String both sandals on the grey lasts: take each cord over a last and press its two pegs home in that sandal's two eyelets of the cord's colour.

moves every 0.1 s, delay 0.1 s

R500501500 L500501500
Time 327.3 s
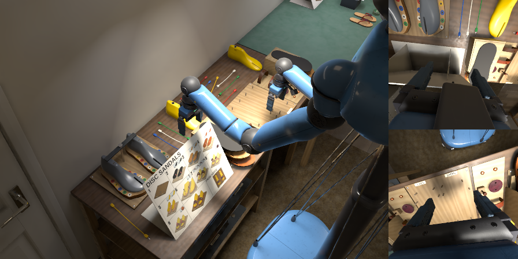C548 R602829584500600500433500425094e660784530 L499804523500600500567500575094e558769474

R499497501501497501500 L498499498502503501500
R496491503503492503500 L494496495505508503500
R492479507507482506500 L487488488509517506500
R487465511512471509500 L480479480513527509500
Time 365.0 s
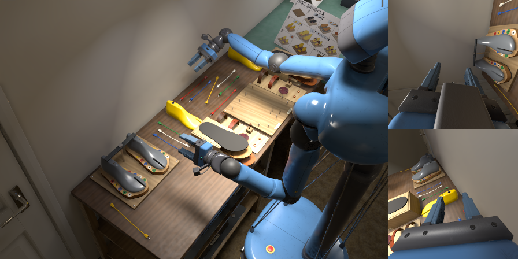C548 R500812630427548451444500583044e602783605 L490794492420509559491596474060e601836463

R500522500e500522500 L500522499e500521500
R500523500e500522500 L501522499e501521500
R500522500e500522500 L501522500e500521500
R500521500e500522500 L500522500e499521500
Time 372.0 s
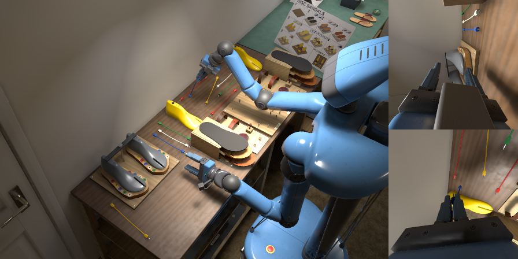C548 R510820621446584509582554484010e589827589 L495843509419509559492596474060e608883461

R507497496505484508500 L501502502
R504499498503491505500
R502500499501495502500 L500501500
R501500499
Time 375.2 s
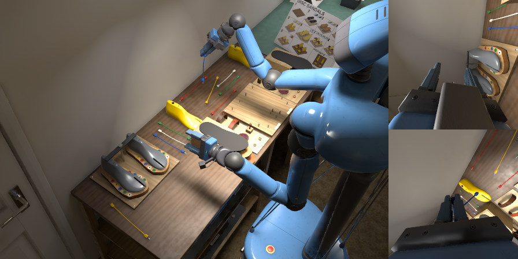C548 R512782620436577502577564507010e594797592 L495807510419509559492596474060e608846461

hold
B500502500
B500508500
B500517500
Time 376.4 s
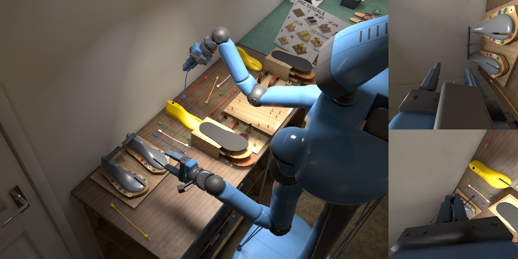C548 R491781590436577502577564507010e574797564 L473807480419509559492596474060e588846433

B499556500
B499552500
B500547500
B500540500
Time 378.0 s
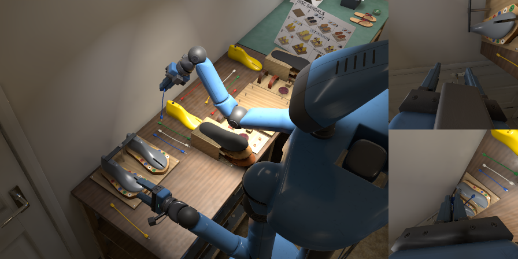C548 R468781559436577502577564507010e550797531 L451807449419509559492596474060e564846400

hold
hold
hold
hold
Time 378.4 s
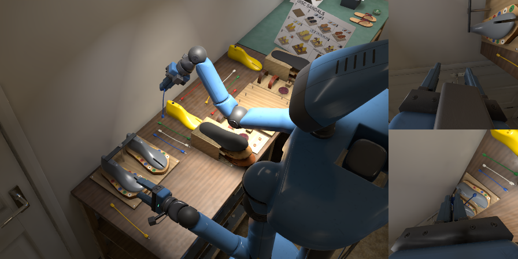C548 R468782559436577502577564507010e550797531 L451807449419509559492596474060e564846400

hold
hold
hold
hold
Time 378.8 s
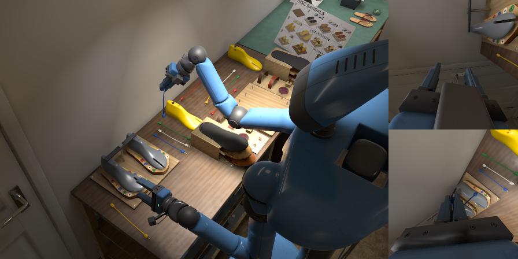C548 R468782559436577502577564507010e550797531 L451807449419509559492596474060e564846400

hold
hold
hold
hold
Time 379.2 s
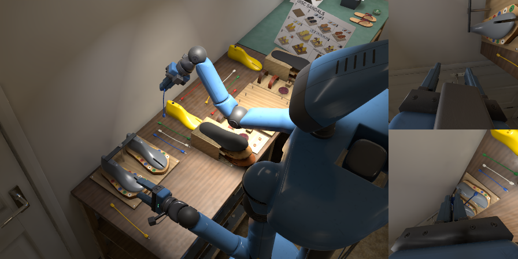C548 R468782559436577502577564507010e550797531 L451807449419509559492596474060e564846400

hold
R499502498501500500500 L501503507502502496500
R497504496502501501500 L502506516505504490500
R495506493503502502500 L502511530508506481500
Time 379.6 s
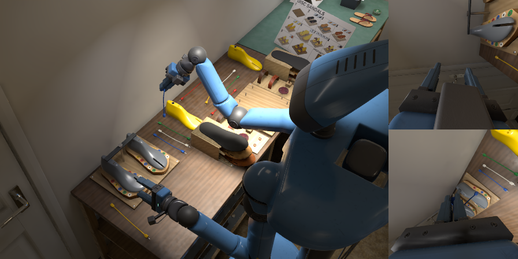C548 R468782558436577502577564507010e550798530 L452807451421511560495597477060e563846400

R493508490504502502500 L504516543511508472500
R491510488505502503500 L505518552511507464500
R490511487506502504500 L507519556509505460500
R490511487507503504500 L508520558506501458500
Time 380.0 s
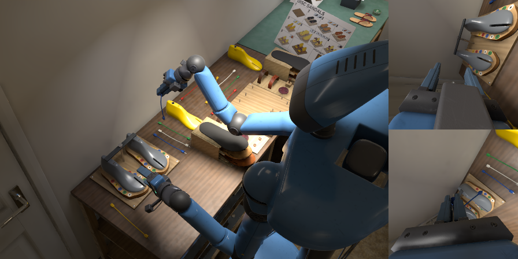C548 R465785554433574509574566509010e550802525 L453814471438533571538592491060e550846404

R490510486507503503500 L508520558503497457500
R491510486506502503500 L508519557500492457500
R491511487506502504500 L509519556496488458500
R491511488507502504500 L510517553492484461500
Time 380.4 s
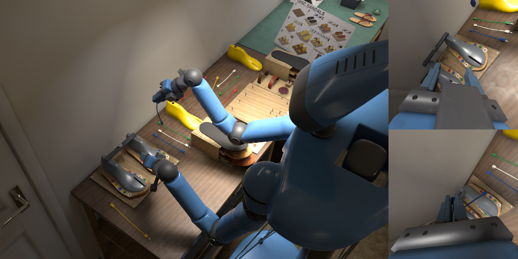C548 R460789548430569519571569513010e551808517 L456823496464563569586551499060e529841419

R492509488507501504500 L510515549490481465500
R494507489505501503500 L509512539490482473500
R496506492504501502500 L507509528491486481500
R497504495 L504506517494491489500
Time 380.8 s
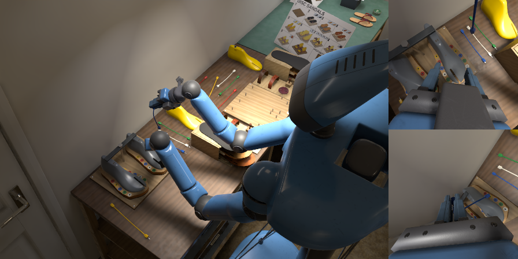C548 R457793543427563526568571518010e553813511 L460829516483584551598508520060e516829439

R499502497501500501500 L503504509497495495500
R500502498501500501500 L501502504499497497500
L501501502
L500501501500499500500
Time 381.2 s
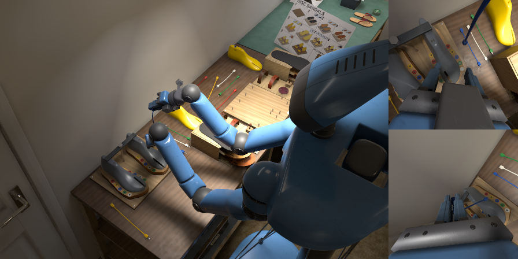C548 R457794542426561528567572519010e553815509 L461830520487588546596500527060e514824445

hold
L500501500500500500500
hold
hold
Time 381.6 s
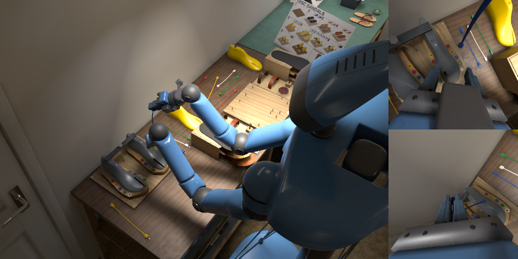C548 R457794542426561528567572519010e554815509 L461830520487588546596500528060e514824445

hold
hold
hold
hold
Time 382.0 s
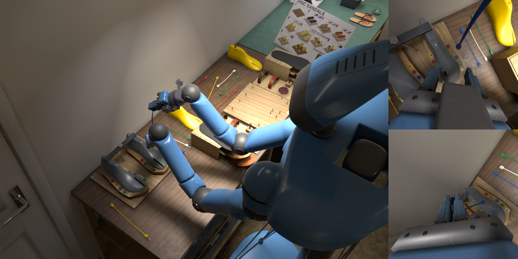C548 R457794542426561528567572519010e553815509 L461830520487588546596500528060e514824445

hold
hold
hold
hold
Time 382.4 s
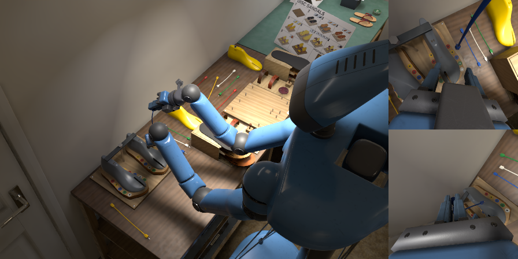C548 R456794542426561528567572519010e553815509 L461830520487588546596500528060e514824445

hold
hold
L497500504501510500490
L493500510503519500476
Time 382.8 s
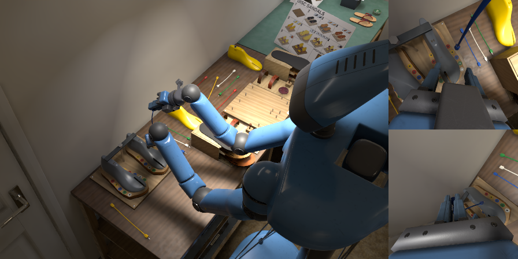C548 R457794542426561528567572519010e553815509 L461830521488588546597500526060e514824445

L491500516504522499500
R499501500 L493500520504522499468
L495500520503518500500
L498500518502512500500
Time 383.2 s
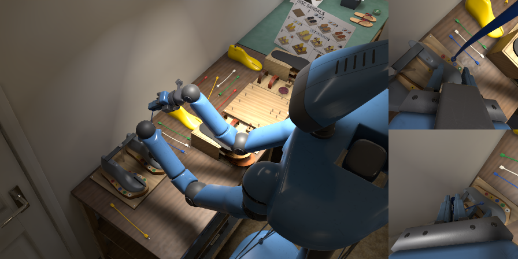C548 R456794542426561528567572519010e553815509 L457830528505585552600499493039e507818448

L500500511501506500500
L500500505
hold
hold
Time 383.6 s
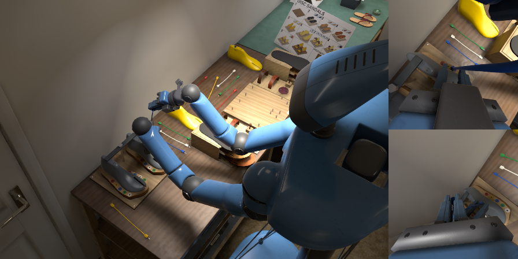C548 R456794542426561528567572519010e553815509 L457829532509585553599499485028e504813451

hold
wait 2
L500501498
L499501497500501500472
hold
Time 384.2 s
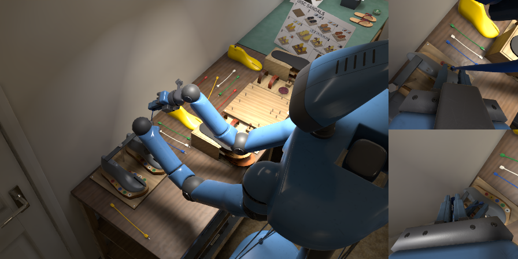C548 R456794542426561528567572519010e553815509 L457829532509585553599499485028e504813451

hold
hold
hold
hold
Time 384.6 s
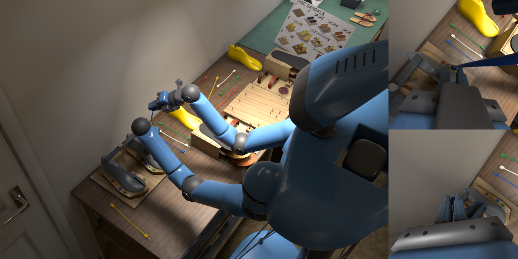C548 R456794542426561528567572519010e553815509 L457829532509585553599499485011e504813450

hold
hold
R501508500495502499500 L500498499501502503500
R502518501487504498500 L499495499502505507500
R503533503477508496500 L499491500502510514500
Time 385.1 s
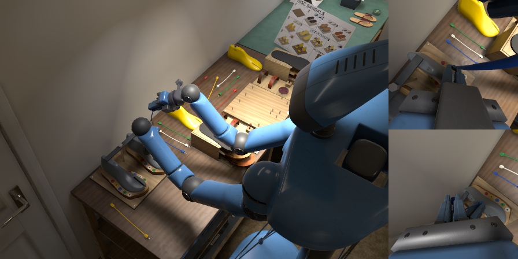C548 R456795542427563527568572516010e553815509 L456829531508584553599501483011e504813450

R505546505468513494500 L498486502502515520500
R506555504463517491500 L498484503500517525500
R507559502461520489500 L498483504498517528500
R507561499462523486500 L498483507496517532500
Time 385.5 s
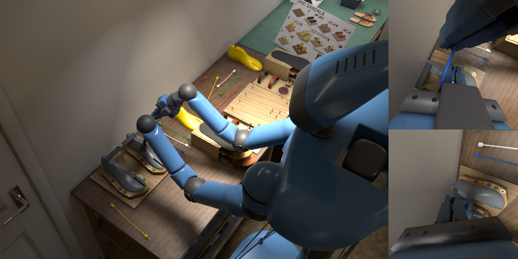C548 R458813543437577508573563472010e555815514 L456823532495584554589528464011e507815451

R507560497466524485500 L498483509494516534500
R507551495472522486500 L499486509493513530500
R506540495479518489500 L500489507494510523500
R504525497487512493500 L500493504496507515500
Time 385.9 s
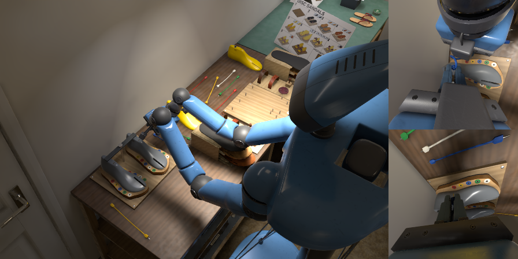C548 R461839542454587484563520425010e556814519 L455816535469580551556559442011e513816455

R502514498493507496500 L500497502497504509500
R501507499496504498500 L500499501499502504500
R501504499 L500500501500501502500
hold
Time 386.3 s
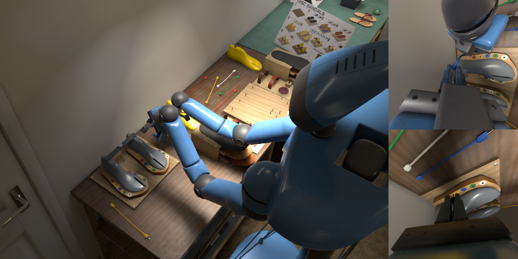C548 R462846541458588477554504416010e557814520 L455813537460577550542564436011e516817456

R500501500500500500500
hold
R500501500
R500501500500500500517
hold
